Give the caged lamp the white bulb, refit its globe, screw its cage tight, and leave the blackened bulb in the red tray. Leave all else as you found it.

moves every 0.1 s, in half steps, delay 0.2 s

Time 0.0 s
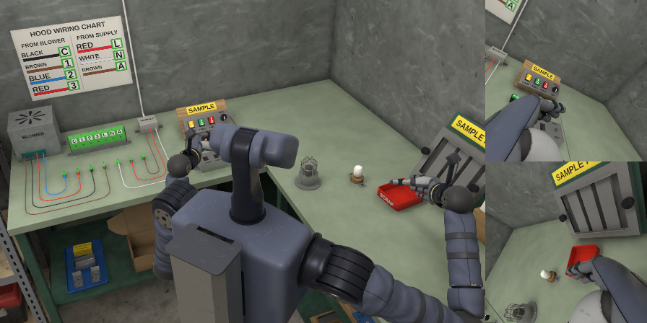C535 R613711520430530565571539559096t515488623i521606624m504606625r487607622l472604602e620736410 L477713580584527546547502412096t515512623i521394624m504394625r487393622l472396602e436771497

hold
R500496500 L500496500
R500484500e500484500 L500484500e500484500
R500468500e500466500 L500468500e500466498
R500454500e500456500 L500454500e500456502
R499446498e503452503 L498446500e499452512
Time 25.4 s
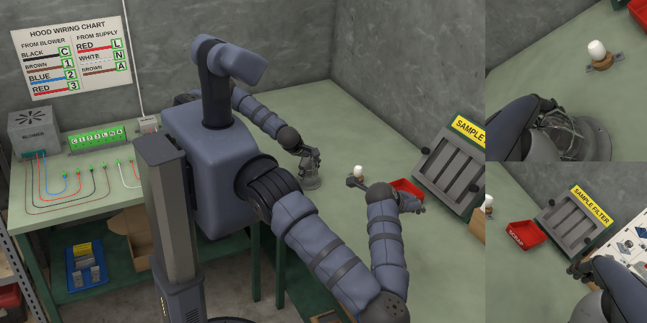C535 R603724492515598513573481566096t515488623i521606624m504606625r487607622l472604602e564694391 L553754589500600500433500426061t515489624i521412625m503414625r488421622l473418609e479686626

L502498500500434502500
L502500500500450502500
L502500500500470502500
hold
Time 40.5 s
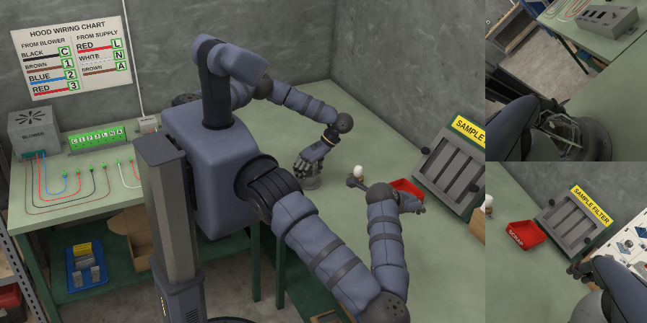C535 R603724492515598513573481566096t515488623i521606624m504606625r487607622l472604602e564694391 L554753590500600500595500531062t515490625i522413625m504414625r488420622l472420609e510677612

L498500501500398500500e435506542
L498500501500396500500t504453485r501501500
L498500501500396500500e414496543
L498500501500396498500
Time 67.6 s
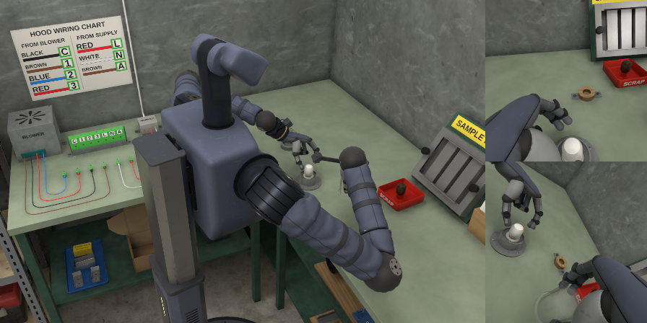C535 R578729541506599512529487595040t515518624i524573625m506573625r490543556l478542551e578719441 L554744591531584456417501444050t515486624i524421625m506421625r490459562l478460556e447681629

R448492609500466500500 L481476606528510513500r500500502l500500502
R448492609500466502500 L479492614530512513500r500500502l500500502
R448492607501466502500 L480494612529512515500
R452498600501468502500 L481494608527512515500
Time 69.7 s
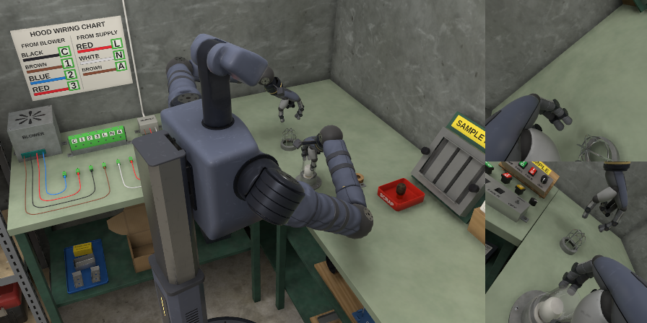C535 R554742589497599512478488597040t515518624i524573625m506573625r490543556l478542551e571718485 L542730651500600500407500462051t515486625i524420626m506420625r490460566l479461560e441668629

Lt500519497i498483497m498479499r497443548l495458546
Lm498486499r499442527l492433526
Lt500505499r501466506l492446503
Lr501484498l498477494
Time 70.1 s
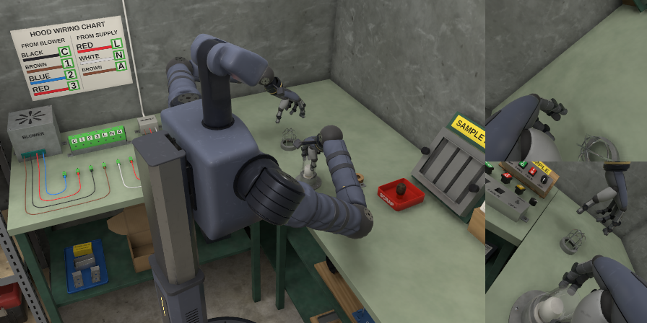C535 R554742589497599512478488597040t515518624i524573625m506573625r490543556l478542551e571718485 L542730651500600500407500462096t515509624i522397625m505397626r487421622l476437608e441668629

Lr500491498l500493496
hold
Rt502522495 Li500503501m500501500r499500500l500498499
R500502500 L500518500t500497501i500505502r500503500
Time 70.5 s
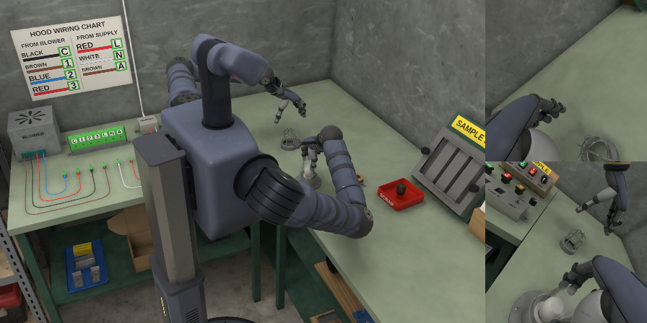C535 R554742589497599512478488597040t515518624i524573625m506573625r490543556l478542551e571718485 L542730651500600500407500462096t515512623i521394624m504394625r488395622l472400604e441668629

R500506500 L498544500t500487503i500509502m500503500
R500510500 L498566500t500496501i500503501m500501500
R500510500 L498572500t500501500i500498500m500502500
R500506498 L498574500i500496499
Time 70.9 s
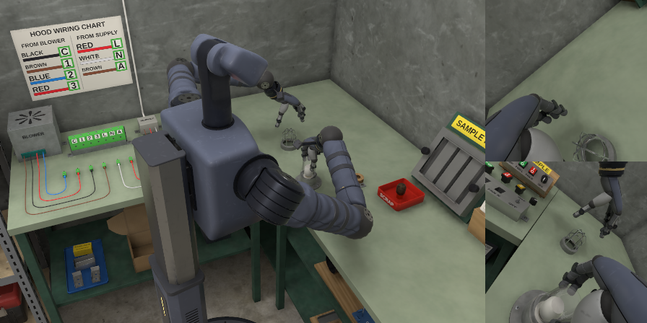C535 R554742589497599512478488597040t515518624i524573625m506573625r490543556l478542551e571718485 L541737651500600500407500462091t515505625i521402626m504396625r488397622l472399604e441669629

R501504494 L499572498
R501502494 L498562500m500501500
R501502496498500500500 L500550498500502500500
R500502500492500498500 L498538500
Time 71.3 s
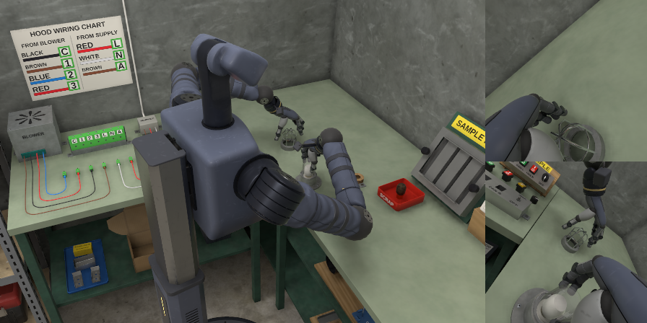C535 R554744588497599512478488597040t515518624i524573625m506573625r490543556l478542551e571719484 L541752650500600500407500462095t515509624i521400626m504397625r488397622l472399604e444674630

R499504504488500497500 L498530500
R498504508486500497500 L500518500e508498502
R498504508486500497500e500480527 L500508498i500497499
R499504506490500498500
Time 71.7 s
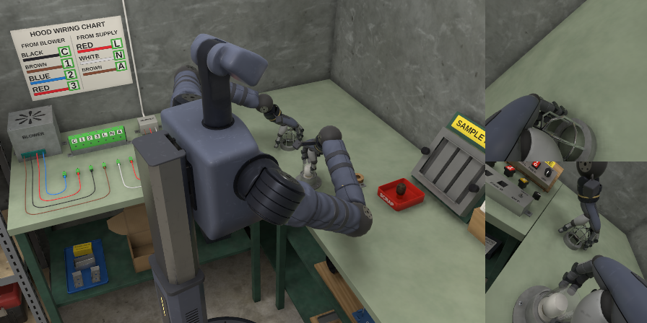C535 R554745589499600506478494597040t515518624i524573625m506573625r490543556l478542551e571717486 L541760651500600500407500463095t515509624i521400626m504397625r488397622l472399604e447677630

hold
hold
hold
hold
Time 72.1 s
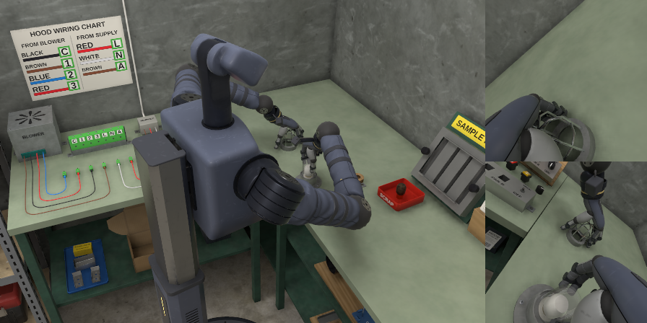C535 R554745590500600500478500597040t515518624i524573625m506573625r490543556l478542551e571715490 L541761650500600500407500463095t515509624i521400626m504398625r488397622l472399604e448675630

hold
R500502500500502500500t501516497i499493499m500492497 L498500500t500494500i500501499m500505500r500505500l500504502
Rt500505500i500498500m500497500 L496500501t500488500i500508499m500512500r500512500l500510504
R500502500500502500500t500499500i500501500m500501500 L496500499t500488500i500507499m500512500r500512500l500510504
Rt500498500i500502500m500502500 Lt500489500i500506498m500512500r500512500l500512502
Rt500497500i500503500m500503500 Lt500488500i500508499m500512500r500512500l500504500
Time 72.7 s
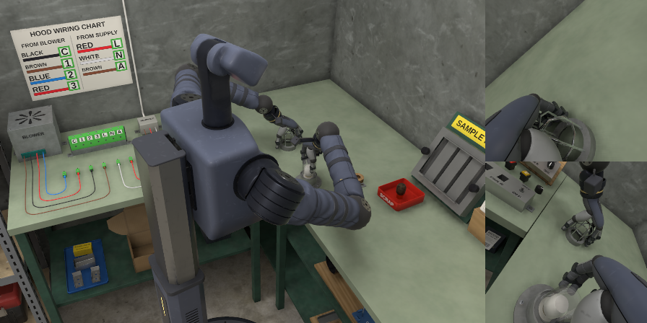C535 R554745590500600500479500598042t515517625i524574626m506574625r490543556l478542551e571715490 L540761650500600500407500463078t515500625i521407627m504406625r488406622l473408608e448675630

R500494500t500496500i500505500m500505500 Lt500494500i500512500m500510500r500506500l500502499
R500464500t500489500i500513500m500513500r500499502l500500503 Lt500492500i500503501m500502500
R501432496i500512500m500512500r500498506l500499504 Lt501472497i500510500m500505499
R513418470500506498500r500498504l501498506 Lt503454489i500519498m500509498
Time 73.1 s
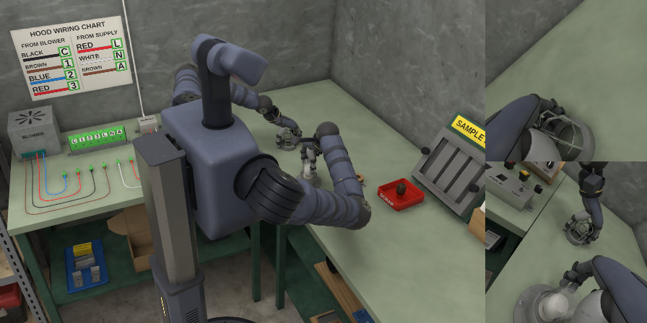C535 R554744590500600500479500598051t515513625i524579626m506579625r490543556l478542551e571715490 L540761650500600500407500463064t515494624i521414625m504416626r488417622l473415609e448675630

R528424441502516499500r500498506l501499503 Lt504451486i499525497m501514497
R544452410505528497500r500499505l500500502 Lt504453485i499528496m501518496r500502500l500502500
R555480388505534497500l500500502 Li499529496r500503500l500503500
R558496378503536497500r500500502
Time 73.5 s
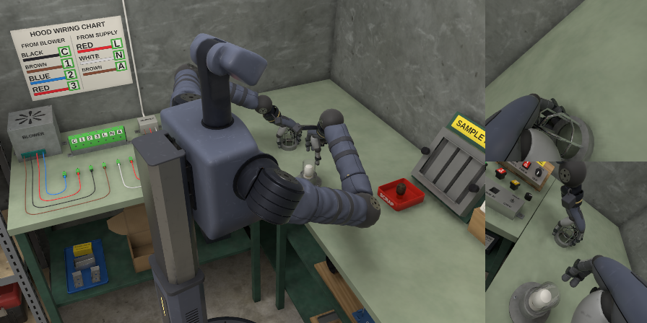C535 R557730584501600501484499599069t515504624i524589626m506589625r490541561l478540556e576710487 L540761650500600500407500463062t515488624i521411625m504413625r488417622l473415609e448675630

R557496380505536497500r500500501 L500498500t504455486
R557496382505538497500 L498488501t504458488i499526497m500517497
R557498380505538497500l500499501 L498472500500496500500t503462490i499524497m500516497
R558498378505536497500 L500450500500490498500t503465492i499521498m501515498
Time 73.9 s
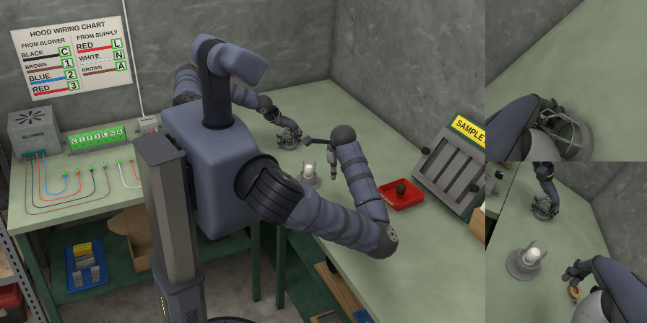C535 R570726556505600506513494599070t515504624i524589626m506589625r490540566l478540558e582715463 L540760650500600500407500463061t515489625i521412625m504413625r488419622l473418609e448675630

R558498378507536497500l501499501 L500432498499482496500t502467493m501514498
R557498380506538499500 L501410496497472493500t502469494i499520499
R557498382506538499500 L503398488498464491500t502470494i499519499m501513498
R554496385507534497500e467456371 L507406461496458491500
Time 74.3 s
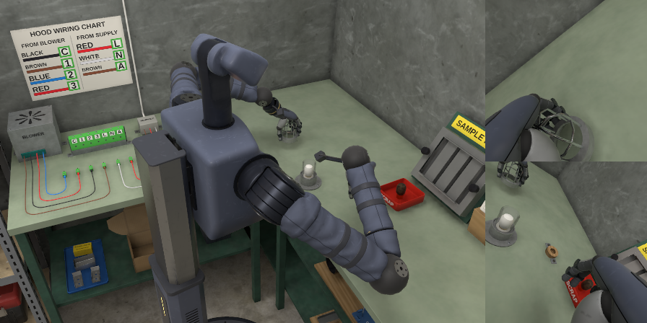C535 R583726531509599509540488591070t515504624i524589626m506589625r490540566l479539559e580715436 L540749650502600499411502454062t515489625i521412625m504413625r488420622l473418609e444673630

R550496391507532497500e463444378 L514426425494454490500t502464492i499522498m501515498
R547496406504528499500e464442399 L520456398492454490500t503459489i499525497m500516497
R541498423504524499500 L523486384492458490500t503457488i499526497m500517497
R533500440504520499500 L523504384492462492500
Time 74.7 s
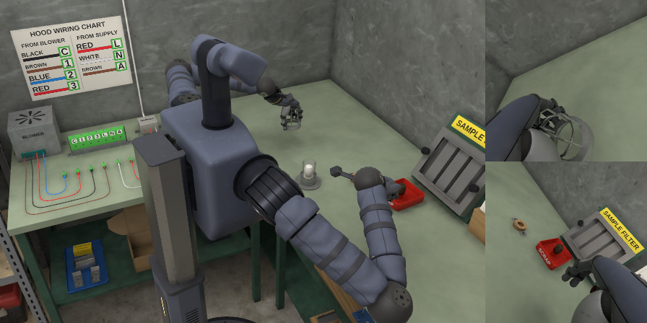C535 R594725507512599512561483577070t515504624i524589626m506589625r490540566l479539560e573707408 L543730639510599498431506428062t515489625i521412625m504413625r488420622l473418609e440670629

R525500455504516501500 L522506390491464494500m501517497
R519498463502512500500 L520504398493468494500t503458488
R511500470502508500500 L518506408493472496500e589512498
R504500482 L515504419493476496500t503460489i500525497m501516497
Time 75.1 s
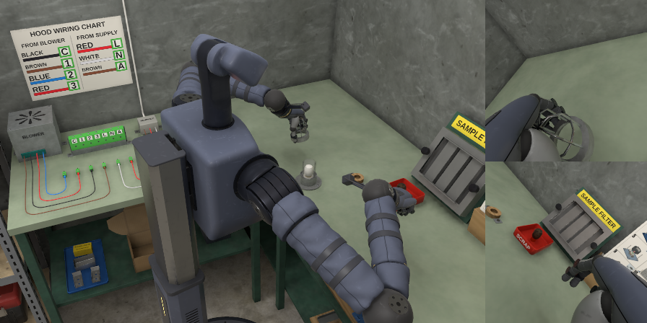C535 R601724495514598513571481568070t515504624i524589626m506589625r490540566l479539560e567696394 L548730615517598496454505412061t515489625i520412625m503413625r488420622l473418609e453673631

L513502429493478496500t502461490i500524498
L510502441495482497500t502462491
L510502451495484497500t502464491i499523498m501515498
L507502461497488497500t502464492i499522498
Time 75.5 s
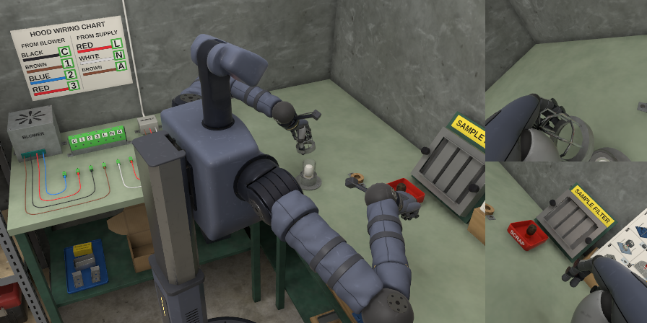C535 R602724492514598513573481566070t515504624i524589626m506589625r490540566l479539560e565690390 L551731598522598495470502405062t515489625i521412625m504413625r488420622l473418609e471676630

L505502468496490499500t502465492
L503500480
Lt502466492i499521498m501514498
hold
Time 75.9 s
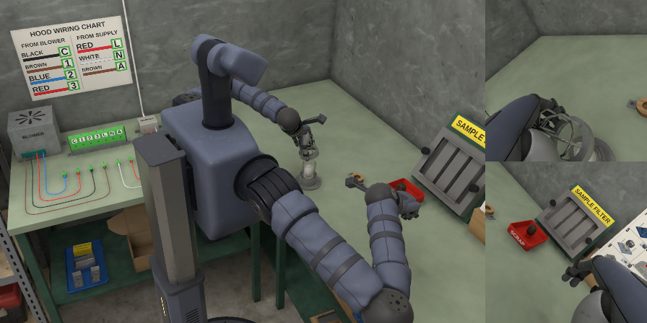C535 R602724492514598513573481566070t515504624i524589626m506589625r490540566l479539560e565690390 L553731590523597495479500402062t515489625i521412625m504413625r488420622l473418609e481679627

hold
L499520498t503462491i499523498m500515498e502504499
L499540496e503514497
L499542496e501520496
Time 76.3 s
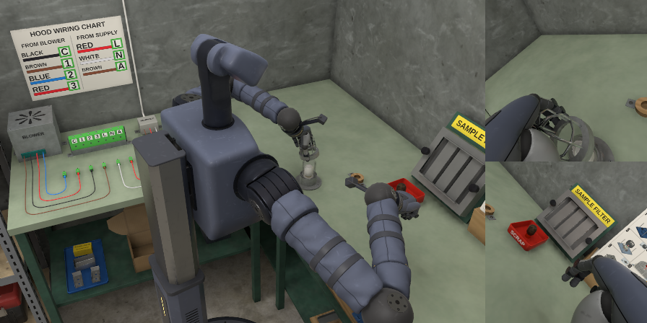C535 R602724492514598513573481566070t515504624i524589626m506589625r490540566l479539560e565690390 L553732590523597494479500402062t515489624i521412625m504413625r488420622l473418609e482679627

L500530500e499516498
L500518500e500510498
L500512500e502502499
L502506499
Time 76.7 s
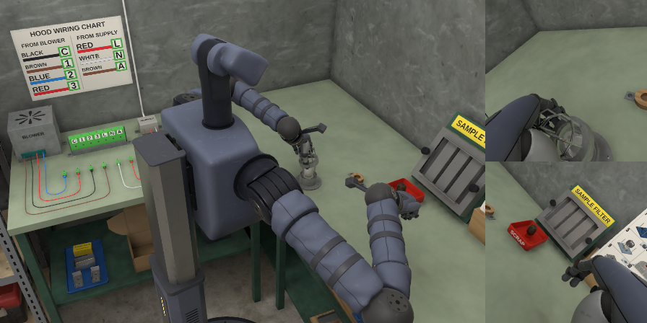C535 R602724492514598513573481566070t515504624i524589626m506589625r490540566l479539560e565690390 L553739589523597494479500402062t515489624i521412625m504413625r488420622l473418609e482683626

L507500497
L509500498
L506502499501500504500
L504504499503500513500
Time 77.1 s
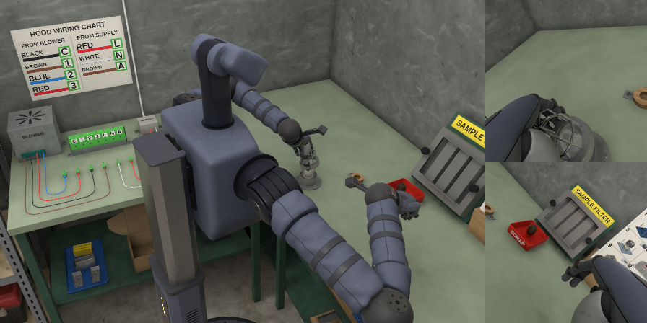C535 R602724492514598513573481566070t515504624i524589626m506589625r490540566l479539560e565690390 L554741589523597494478500402062t515489624i521412625m504413625r488420622l473418609e483683626

L505504497504500519500
L504504499504500519500
L504506499504500517500
L502510500506500518500
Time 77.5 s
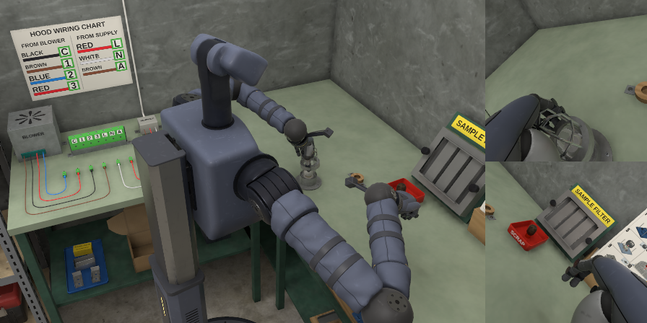C535 R602724492514598513573481566070t515504624i524589626m506589625r490540566l479539560e565690390 L554742589513599496479499402062t515489624i521412625m503413625r488420622l473418609e487683624

L500512500504500517500
L498508500502500511500
L498502500501500504500
hold
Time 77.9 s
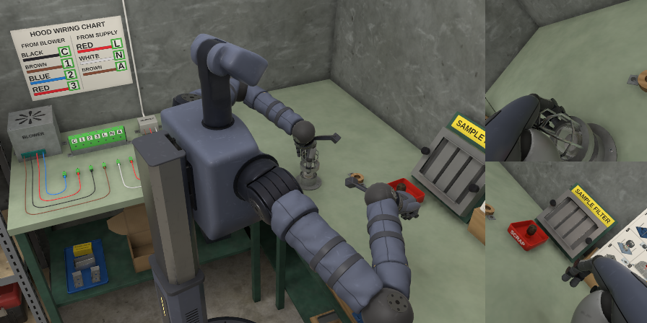C535 R602724492514598513573481566070t515504624i524589626m506589625r490540566l479539560e565690390 L554744589501600499479499402062t515489624i521412625m504413625r488420622l473418609e493683622

hold
L500508500
L500516500
L498520500
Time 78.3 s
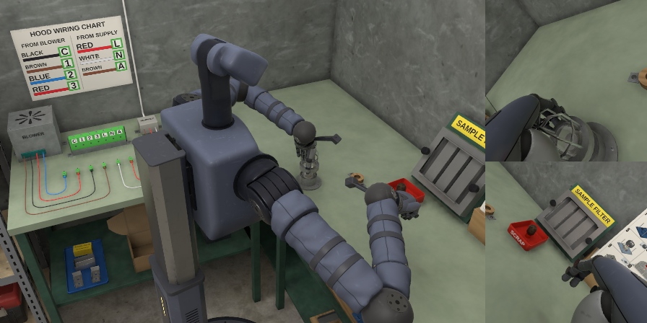C535 R602724492514598513573481566070t515504624i524589626m506589625r490540566l479539560e565690390 L554744589500600500479500402062t515489624i521412625m504413625r488420622l473418609e493683621

L498520500
L498518500500506500500
L500514500500514500500
L500510500500524500500e486492509
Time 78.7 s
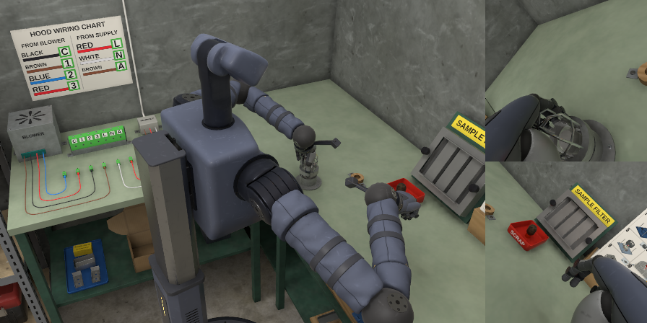C535 R602724492514598513573481566070t515504624i524589626m506589625r490540566l479539560e565690390 L554749589500600500478500402062t515489624i521412625m504413625r488420622l473418609e493685621

L498510500500530500500e481488512
L498508501500538500500e472486516
L498508501500546500500e465484518
L500506502500554500500e456482520
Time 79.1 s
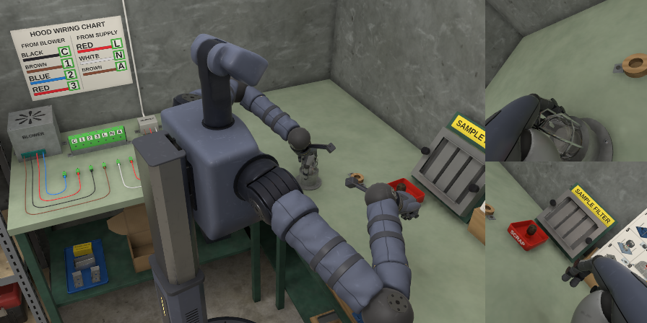C535 R602724492514598513573481566070t515504624i524589626m506589625r490540566l479539560e565690390 L554751589500600500460500408062t515489624i521412625m504413625r488420622l473418609e490684623

L500506502500562500500
L498506501498570500500
L498504501498578500500e436474520
L500504502500588500500
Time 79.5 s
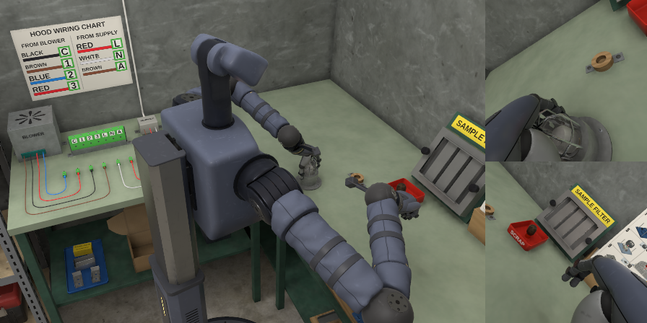C535 R602724492514598513573481566070t515504624i524589626m506589625r490540566l479539560e565690390 L553753589499600500426499433062t515489624i521412625m503413625r488420622l473418609e482681626

L500504502500596500500e450458513
L500504502498588500500
L500504502498576501500
L500504500498566501500
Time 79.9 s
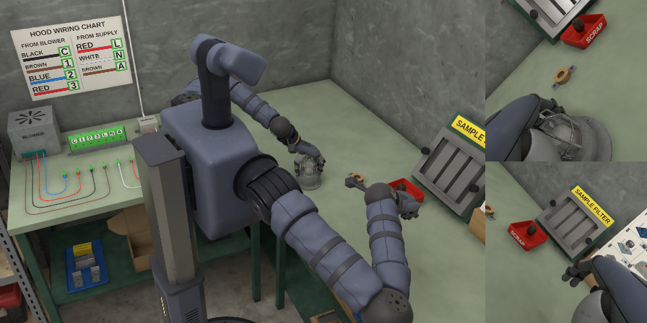C535 R602724492514598513573481566070t515504624i524589626m506589625r490540566l479539560e565690390 L553753590500600501400500492062t515489624i521412625m503413625r488420622l473418609e469674630

L500502500500544500500e524456495
L500500500500494500500
hold
hold
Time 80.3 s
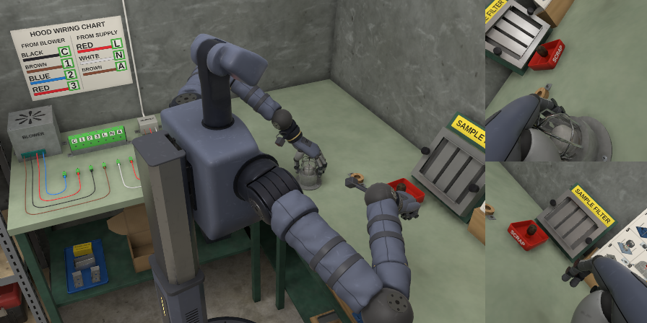C535 R602724492514598513573481566070t515504624i524589626m506589625r490540566l479539560e565690390 L553753590500600501405500530062t515489624i521412625m503413625r488420622l473418609e470664630

hold
hold
L500502500500516502500e507494497
Re500498500 L500502500500534502500e511488498
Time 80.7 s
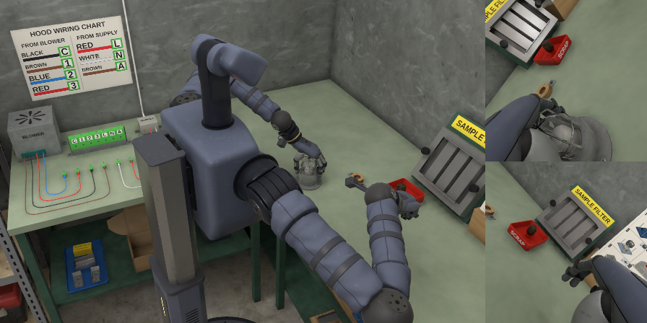C535 R602724492514598513573481566070t515504624i524589626m506589625r490540566l479539560e565690390 L553753590500600500402500522062t515489624i521412625m503413625r488420622l473418609e469666630

L500502500500542502500
L500502500500544500500e517494496
L502502500500546500500
L501502502500550502500
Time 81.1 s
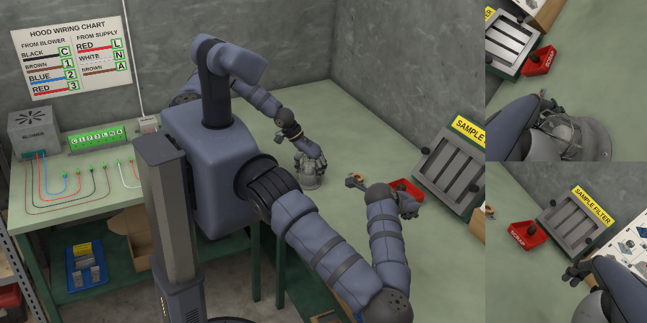C535 R602724492514598513573481566070t515504624i524589626m506589625r490540566l479539560e565690390 L553753590499600500410499544062t515489624i521412625m503413625r488420622l473418609e471664630

L501502502500560502500
L502502500500568500500t501463491m502515497
L502502500500578500500
L502502500500592500500e566524483
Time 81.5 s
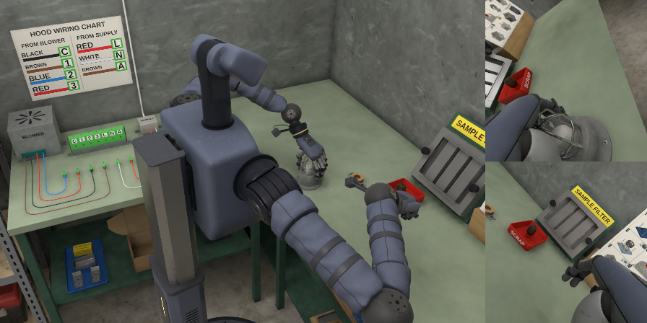C535 R602724492514598513573481566070t515504624i524589626m506589625r490540566l479539560e565690390 L554753590499600500435499576062t516489624i521412625m503413625r488420622l473418609e472669630

L502502500500602500500
L502502500500604500500
L502502500502604500500e591510462
L502502499502604500500
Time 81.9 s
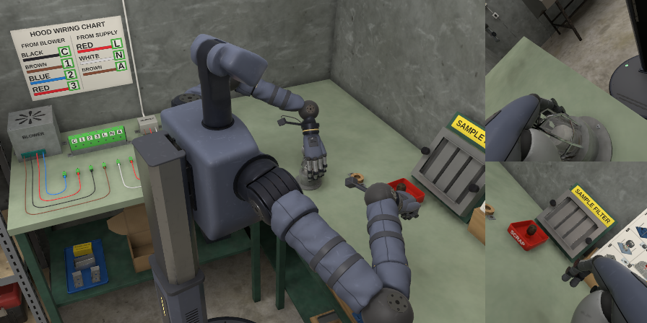C535 R602724492514598513573481566070t515504624i524589626m506589625r490540566l479539560e565690390 L554753590500600500497500600062t515489624i521412625m504413625r488420622l473418609e483675627

L502502499502604500500e583500454
L502502499502602500500
L502502499502588500500
L502500500502562500500e541496473
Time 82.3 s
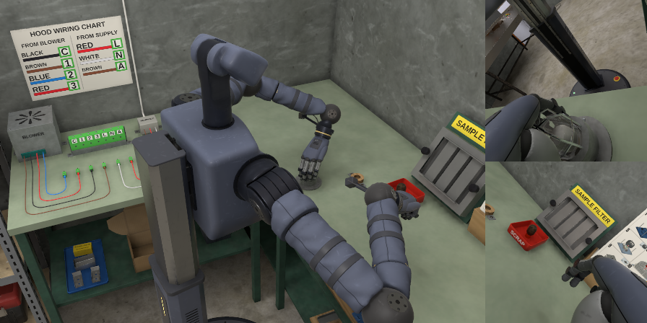C535 R602724492514598513573481566070t515504624i524589626m506589625r490540566l479539560e565690390 L554753590500600500567500574062t515489624i521412625m505413625r488420622l473418609e501677619

L502500500502542500500
L502500500502536500500
L502502500502534500500
L502500500500534500500
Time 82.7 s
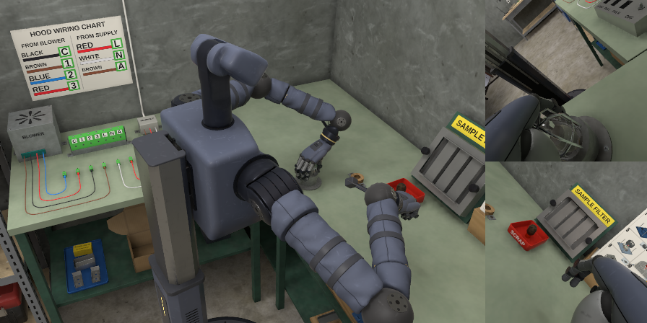C535 R602724492514598513573481566070t515504624i524589626m506589625r490540566l479539560e565690390 L554753590500600500592500539062t515489624i521412625m505413625r488420622l473418609e509676613

L502500500500532500500t503462491e515492489
L502500500502530500500
L502500500502528500500
L502500500500528500500
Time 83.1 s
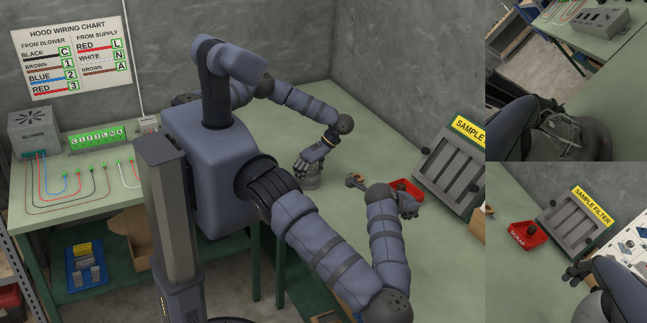C535 R602724492514598513573481566070t515504624i524589626m506589625r490540566l479539560e565690390 L554753590500600499599500516062t515489624i521412625m505413625r488420622l473418609e512675611

L502500500500528498500
L502500500502526499500
L502500500502528500500e510488492
L502500500500534500500
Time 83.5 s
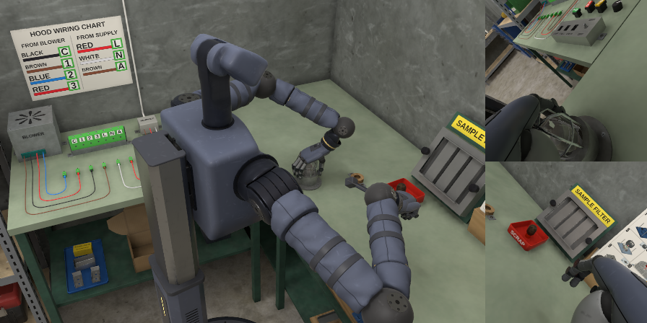C535 R602724492514598513573481566070t515504624i524589626m506589625r490540566l479539560e565690390 L554753589500600499600500496062t515489624i521412625m505413625r488420622l473418609e513674610

L502500500500528500500
L502500500500514500500
hold
hold
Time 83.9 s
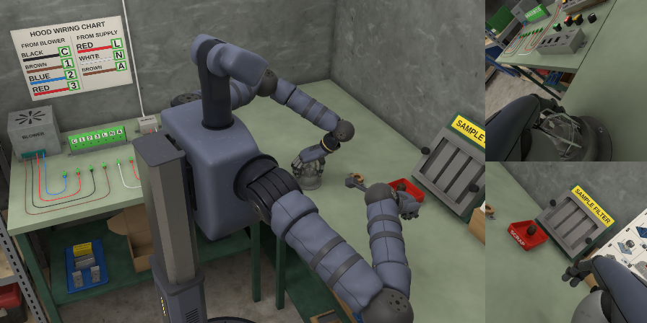C535 R602724492514598513573481566070t515504624i524589626m506589625r490540566l479539560e565690390 L554753589500600500597500476062t515489624i521412625m505413625r488420622l473418609e514672609

Lt501480498i499512500m500508500
L500502502502498500500t500501500i500501500m500501500
Lt500501500i500499500m500499500r500498500l500498500
Lt500502500i500497500m500497500r500497500l500497500
L502500500500498500500t501502500i500496500m500496500r500495500l500496500
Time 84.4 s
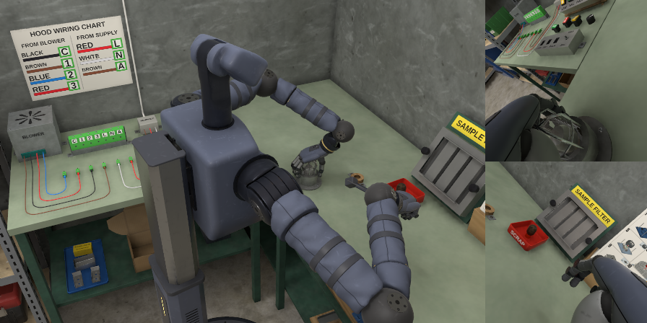C535 R602724492514598513573481566070t515504624i524589626m506589625r490540566l479539560e565690390 L554753589500600500597500476065t515491625i521411625m504412626r488420622l473418609e515672608

L500500500t501510499i500492500m500492500r500490500l500490498
L500500500500496500500t500512500i500491501m500491500r500487500l500488497
L500500500500490500500t500509500i499492500m500495500
L500500500500468500500t500503500i499493499m500501500
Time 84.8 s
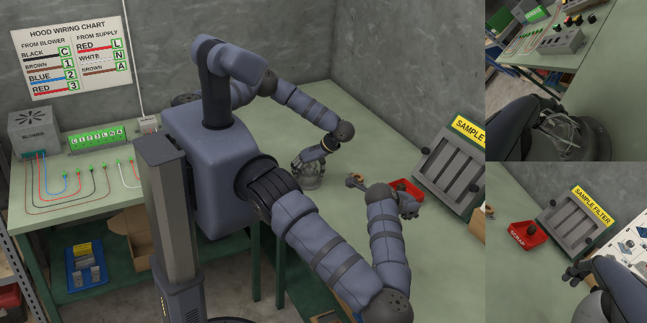C535 R602724492514598513573481566070t515504624i524589626m506589625r490540566l479539560e565690390 L554753589500600500597500477078t516498624i521403625m504405626r488411622l473409608e515672608

L500500500500442500500t500499500m500502500
L500502502500418500500i500499500e477514517
L500500502500402500500i500504501
L499498504500394500500i501506501e457510533
